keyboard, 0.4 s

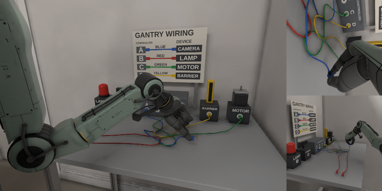R 154 330 571, 57 79 -22, 22 12 97, 0, tips 19 43 149, 22 69 151, 8 54 75, -14 52 67. Base. Camera 398, -1 29 96, 100 3 0

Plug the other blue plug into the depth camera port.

> a47 r11 w39 k9 q13 j4 thumb 2 12 -7 index 3 -12 -8
